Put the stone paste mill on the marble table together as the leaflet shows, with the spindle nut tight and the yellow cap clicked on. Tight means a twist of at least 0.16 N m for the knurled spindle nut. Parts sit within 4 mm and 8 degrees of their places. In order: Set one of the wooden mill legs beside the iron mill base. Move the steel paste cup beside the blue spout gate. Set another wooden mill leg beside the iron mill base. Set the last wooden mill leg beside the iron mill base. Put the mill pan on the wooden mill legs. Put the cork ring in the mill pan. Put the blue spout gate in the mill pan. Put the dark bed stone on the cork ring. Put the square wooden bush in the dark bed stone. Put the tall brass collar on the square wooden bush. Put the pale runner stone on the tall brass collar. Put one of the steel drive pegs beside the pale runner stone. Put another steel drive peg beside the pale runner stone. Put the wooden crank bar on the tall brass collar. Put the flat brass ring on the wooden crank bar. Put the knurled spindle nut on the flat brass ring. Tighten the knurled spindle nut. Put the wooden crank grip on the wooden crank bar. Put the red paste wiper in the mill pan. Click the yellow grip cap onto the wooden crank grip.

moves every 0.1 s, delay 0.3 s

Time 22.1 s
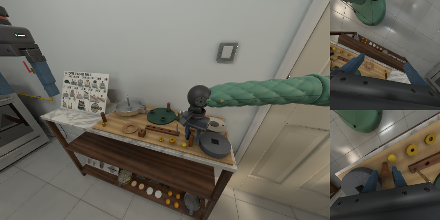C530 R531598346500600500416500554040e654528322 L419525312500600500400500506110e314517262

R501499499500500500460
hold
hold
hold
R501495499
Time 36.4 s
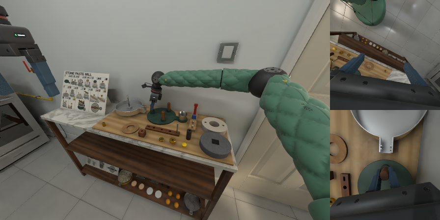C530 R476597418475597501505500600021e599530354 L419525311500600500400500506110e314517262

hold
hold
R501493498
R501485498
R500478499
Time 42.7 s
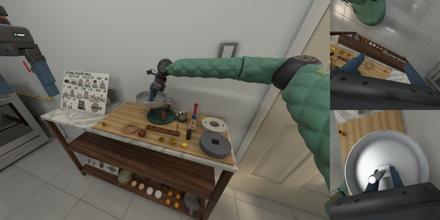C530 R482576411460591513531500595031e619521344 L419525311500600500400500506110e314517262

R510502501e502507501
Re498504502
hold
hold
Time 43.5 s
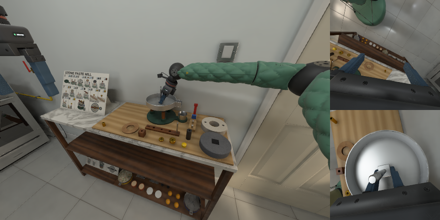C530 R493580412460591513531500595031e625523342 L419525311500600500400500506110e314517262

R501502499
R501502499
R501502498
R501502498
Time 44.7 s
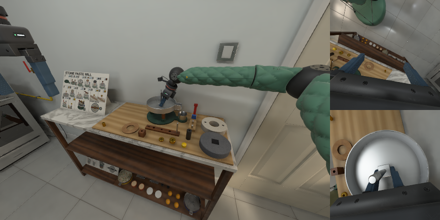C530 R493585412460591513531500595031e625526343 L419525311500600500400500506110e314517262

hold
hold
hold
hold
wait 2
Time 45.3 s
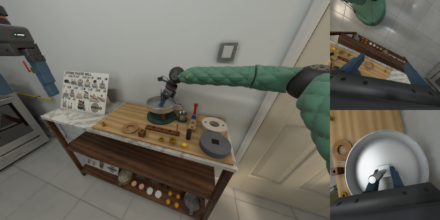C530 R493585412460591513531500595031e625526342 L419525311500600500400500506110e314517262

R501496499500500500511
R501498499
hold
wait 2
R501495499
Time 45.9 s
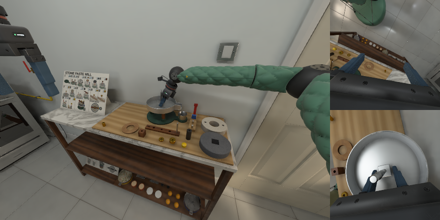C530 R493585412460591513531500595042e625526342 L419525311500600500400500506110e314517262

R500488499
R500474499
R501459499
R501451499
R500449498e494481497
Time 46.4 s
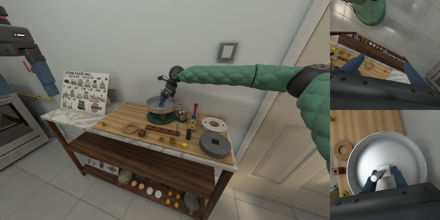C530 R493582412460591513531500595042e625524342 L419525311500600500400500506110e314517262

R498455497501500501500e492482498
R494463495501500501517e491486500
R485477488500500501500
R474490480500500502532
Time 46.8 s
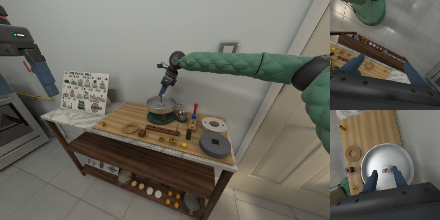C530 R493564412460591513531500595042e624517340 L419525311500600500400500506110e314517262

R466504474501500502500
R461515471501500502522
R462523472501500503500e480504511
R463527472501500503513
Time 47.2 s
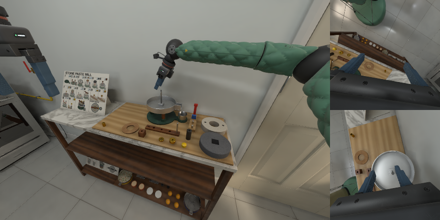C530 R486554407458590514531500595065e621512340 L419525312500600500400500506110e314517262

R465530473
R465532474500500502510
R467535475500500503500
R470536476501500502500
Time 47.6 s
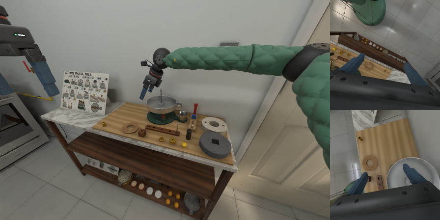C530 R467565394455588515531500595100e610512345 L419525312500600500400500506110e314517262

R474538479501500502500e475513513
R477540482e478514512
R484534487501500502500
R491526491
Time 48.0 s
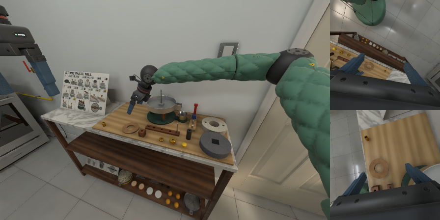C530 R455579385453587515531500595110e603515349 L419525312500600500400500506110e315517262

R497514496
hold
R501499499
hold
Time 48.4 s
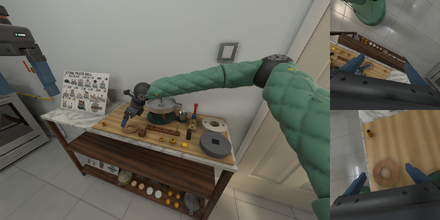C530 R447595379451586516531500595110e596521353 L419525312500600500400500506110e315517262

hold
R501501499
R501506498
R501513498
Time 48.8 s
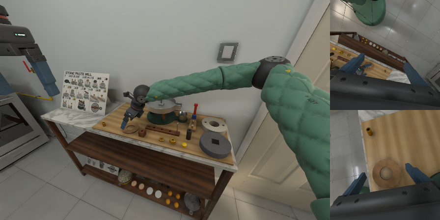C530 R447596379451586516531500595110e596521353 L419525311500600500400500506110e315517262

R501518498499500500500
R501518498
R500514499e494510504
R500507499e494506503
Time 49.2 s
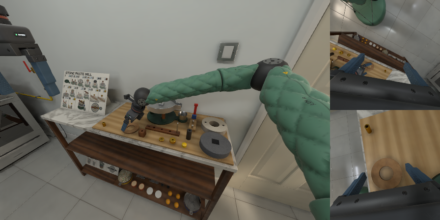C530 R447602379451586516531500595110e595524354 L419525312500600500400500506110e315517262

R501501498e497504502
R501499498
hold
R501499499500499500460
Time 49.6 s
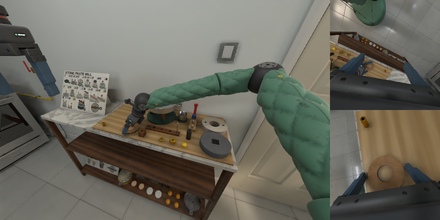C530 R447606378451586515531501595110e595526355 L419525311500600500400500506110e315517262

R501498499500499500460
R501498499500500500460
R500499499500501500460
R500499499500500500490
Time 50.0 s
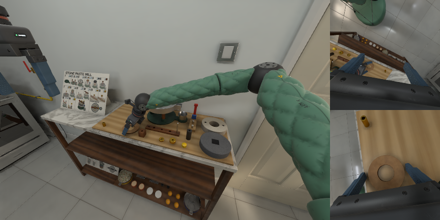C530 R447606378451586515530500595102e595526355 L419525312500600500400500506110e315517262

R501494499500500500490
R502485500500500500490
R503472501
R506461503
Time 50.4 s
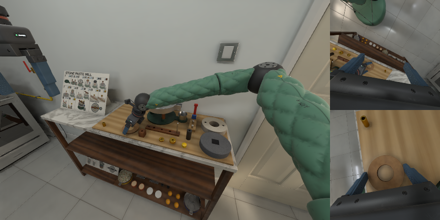C530 R447606378451586515531500595099e595526355 L419525312500600500400500506110e315517262

R510453506e509485493
R514451509e512483491
R518453511
R522455515
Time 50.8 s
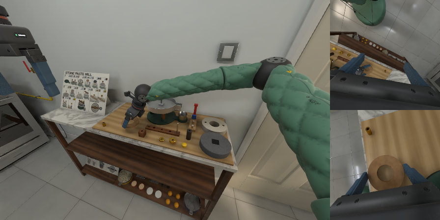C530 R448593380451586515531500595099e597522353 L419525311500600500400500506110e315517262

R524458518
R528460520
R531463521
R532466522e517498492
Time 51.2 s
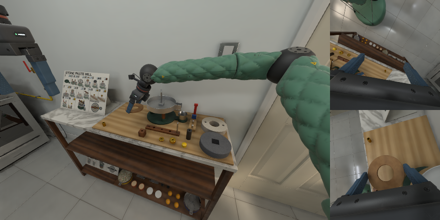C530 R456573386451586515531500595099e605514348 L419525312500600500400500506110e315517262

R534469524e517499492
R536472525e516503494
R537479527e516507495
R538486527e514509496
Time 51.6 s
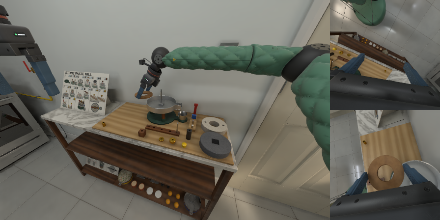C530 R472556398451586515530500595099e616511342 L419525312500600500400500506110e314517262

R534496524
R526507518
R516516511
R507523504
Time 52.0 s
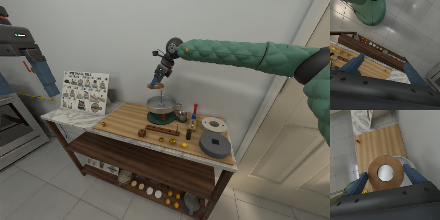C530 R486550408451586515531501595099e623513340 L419525312500600500400500506110e314517262

R503528500
R502531499
R501532499e500516505
R501531499e499515505
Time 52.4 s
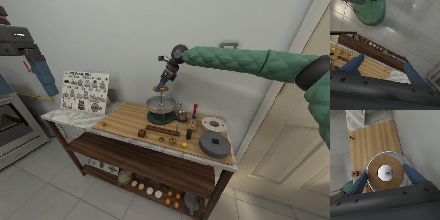C530 R491558413451586515530500595099e626519339 L419525311500600500400500506110e314517262

R501528499e499515505
R501523499e498514505
R500512499
R501504498
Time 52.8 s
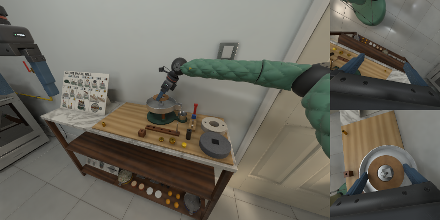C530 R492575413451586515531500595099e628526341 L419525311500600500400500506110e314517262

R501500498
hold
hold
R501500499
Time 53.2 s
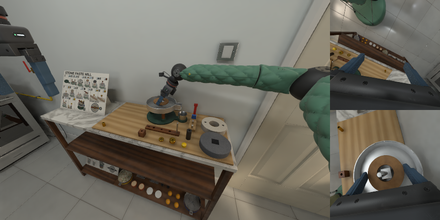C530 R491578413451586515531500595099e628527341 L419525311500600500400500506110e314517262

R502502499501500501500
R502504499
R501504499
R500504499
R501504499
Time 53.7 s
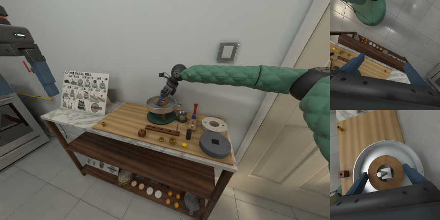C530 R492580413451586516531500595099e629529341 L419525311500600500400500506110e314517262

R501503499
R501503499
R501504499
R501504499
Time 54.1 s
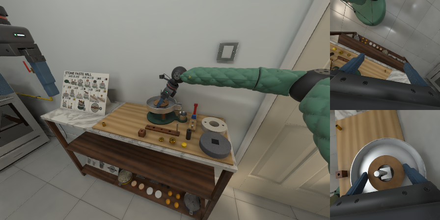C530 R492582413451585516531500595099e629530341 L419525311500600500400500506110e314517262

R501504499
R501503499
R501501499
hold
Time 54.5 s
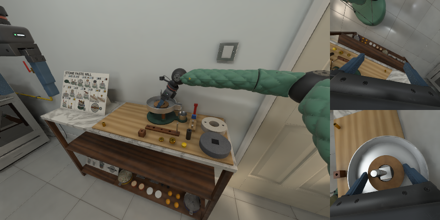C530 R492584413451585516531500595099e629531341 L419525311500600500400500506110e314517262

hold
R501500499500500500511
hold
hold
hold
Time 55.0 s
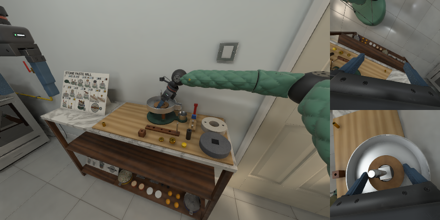C530 R492585413451585516531500595099e629531342 L419525311500600500400500506110e314517262

R500496499
R500487499
R501475499
R501460499e495484499
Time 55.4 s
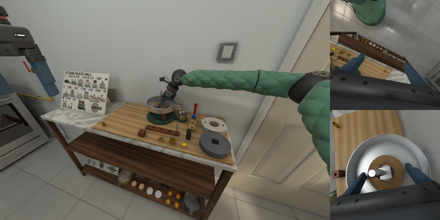C530 R492585413451585516531500595110e629531342 L419525312500600500400500506110e314517262

R501451499e493481499
R500451498e493482499
R502459498e493484499
R505471499500500499500e494489500
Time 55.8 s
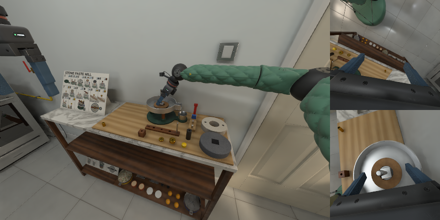C530 R492575413451585516531500595110e629526340 L419525311500600500400500506110e314517262

R512487496499500496483
R526501492497500492500
R539510488496499489462
R548516485496499487500
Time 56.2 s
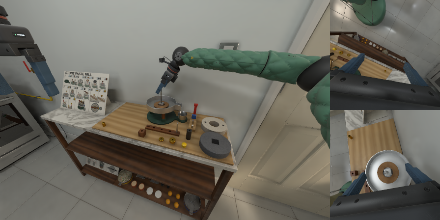C530 R493558413452586516531500595110e628518338 L419525312500600500400500506110e314517262

R552520485496499487480e517498488
R551522485496499487500
R552524485496499487480
R551527485496499487500
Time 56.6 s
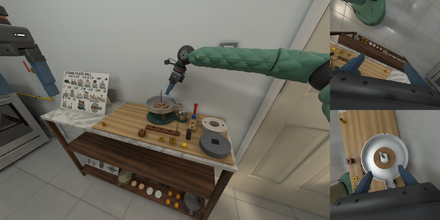C530 R510563408467594510530500595061e636516332 L419525311500600500400500506110e314517262

R548528486496500487496e513505491
R545531487496499487500e510502492
R536529490497499489500
R523525492498500492500
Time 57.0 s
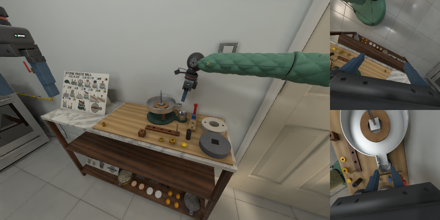C530 R530573403483598505528500596032e643517327 L419525312500600500400500506110e314517262

R512517496499500496500
R505508498499500498500
hold
hold
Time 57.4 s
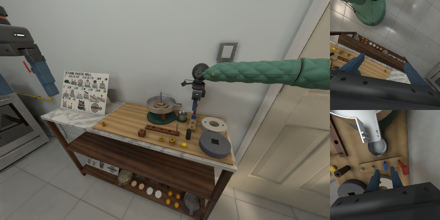C530 R545587398499600501528500596028e648519324 L419525312500600500400500506110e314517262

R501503499500501500500
R501510499500502500500
R501517498500502500500
R501520498
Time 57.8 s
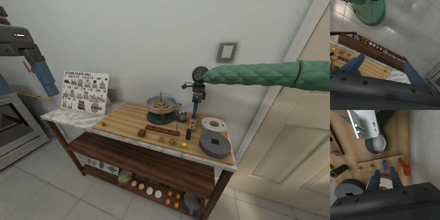C530 R546588398500600500528500596028e648519324 L419525312500600500400500506110e314517262

R501517499501501501500
R501512499501501501472
R501506498
hold
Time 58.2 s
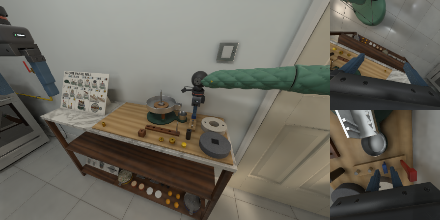C530 R546595398500600500530500595028e648522325 L419525312500600500400500506110e314517262

hold
hold
hold
R501498499
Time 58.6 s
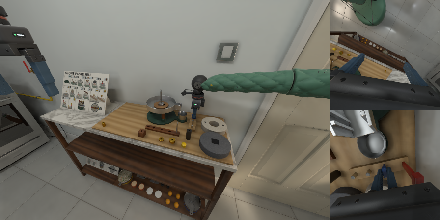C530 R546599398500600500531500595011e648524325 L419525312500600500400500506110e314517262

R501491499e494494503
R500482499500499500500e495491501
R499469499500496500500
R498459500500493500500
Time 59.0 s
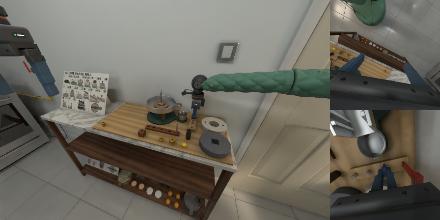C530 R546598398500600500531500595011e648523325 L419525312500600500400500506110e314517262

R495457500499487500500
R493461501500481500500
R490467502500478500500e488491507
R488474502500477500500e486492509
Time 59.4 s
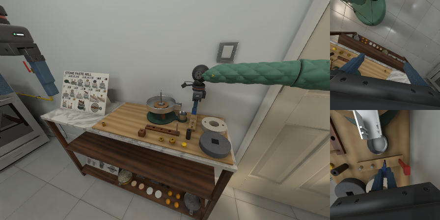C530 R545584398500600500523500597011e648518324 L419525312500600500400500506110e314517262

R487479502500476500500e486496510
R487484502500476500500
R487488502500476500500
R487490503500476500500
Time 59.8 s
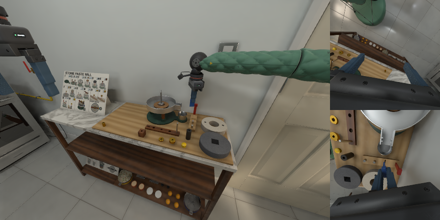C530 R539570399500600500484500599011e643513326 L419525312500600500400500506110e314517262

R487493503500476500500
R485494502501476500500e486503512
R486496502501476500500e487503511
R487498502500476500500e486505512
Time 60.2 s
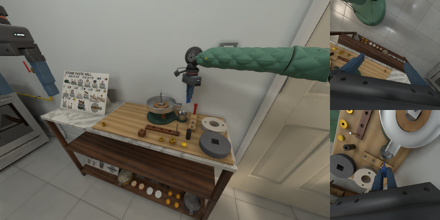C530 R533566401500600499449501586011e638514330 L419525312500600500400500506110e314517262

R487500502500476500500e487508512
R488501502500476501500e487509512
R489502501500477501500e488509511
R491503501500479500500e489508510
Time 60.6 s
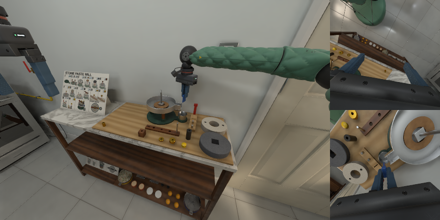C530 R527566402500600500422500562011e633515334 L419525312500600500400500506110e314517262

R494502500500484500500
R497502500500489500500
R500501500500495500500
hold
